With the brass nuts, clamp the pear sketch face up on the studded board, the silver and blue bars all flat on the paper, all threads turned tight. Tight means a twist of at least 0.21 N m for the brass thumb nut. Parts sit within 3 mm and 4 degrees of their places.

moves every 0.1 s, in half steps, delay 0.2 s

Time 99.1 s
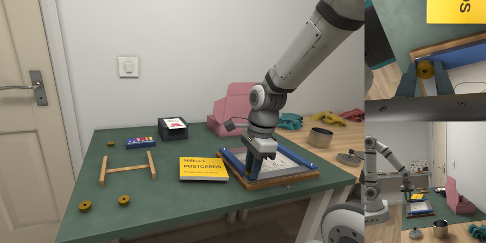C521 R553582363500600500490500599025e566456302

hold
hold
hold
R503480500502502499500
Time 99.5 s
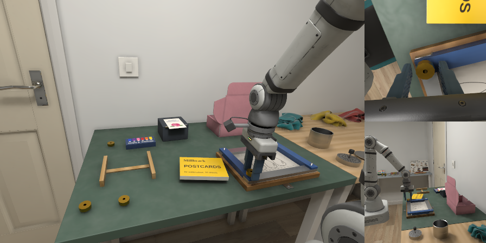C521 R553582363500600500490500599040e566456302

R501460502502500499500
R490454497502478496500
R475464493503452490503
R460478492503426488500
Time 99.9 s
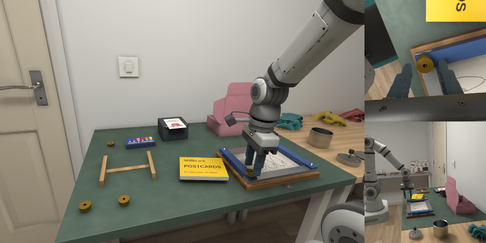C521 R553577363500600501488499599040e567456298

R450490489505408486500
R443498490505400484500
R439498488504398482500
R435498488503398483500
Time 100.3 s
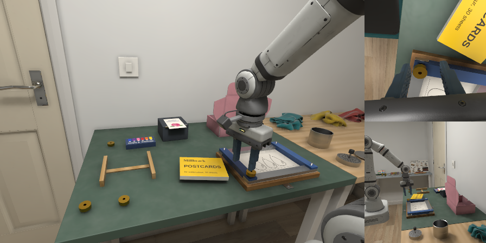C521 R544573361508599506436500577043e568456293

R432500488501398482504
R428500486500398480500
R425500485500398480505
R428502486499398478500
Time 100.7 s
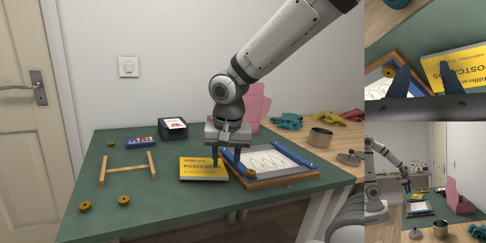C521 R530573359513598517401511512043e567456294

R429502485498398474500
R428500486500400473500
R428500483502402472500
R428500483500402470500
